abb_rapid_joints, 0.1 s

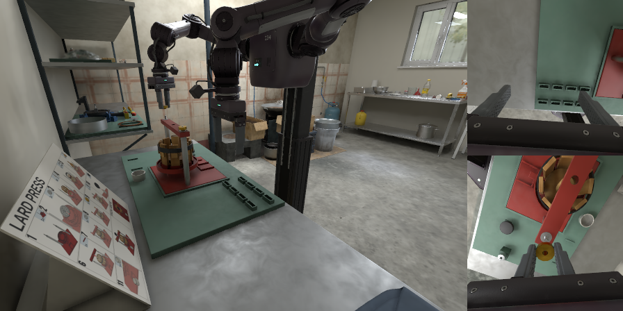R joints 114 26 -121 84 -72 23 -153, 553 -158 312, 0 1 -100, 87 50 0, 28. L joints 112 54 -124 93 -73 12 128, 505 330 265, 0 0 -100, 0 -100 0, 110. Torso joints 863. Base. Camera 784 831 451, -47 -80 -36, -86 51 0
T_ROB_R: MoveAbsJ [113.7,25.9,-120.7,84.5,-71.8,22.9,-153.3], vmax, fine, tool0;
T_ROB_R: g_MoveTo 28.2;
T_ROB_L: MoveAbsJ [112.1,53.5,-124.0,93.4,-73.3,11.9,127.8], vmax, fine, tool0;
T_ROB_L: g_MoveTo 110.0;
Set_torso [862.5];
Set_base [0.0,0.0,0.0];

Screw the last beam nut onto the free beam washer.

T_ROB_R: MoveAbsJ [113.7,25.9,-120.7,84.4,-71.9,22.9,-153.3], vmax, fine, tool0;
T_ROB_R: g_MoveTo 1.5;
T_ROB_L: MoveAbsJ [112.1,53.6,-124.0,93.4,-73.2,11.9,127.8], vmax, fine, tool0;
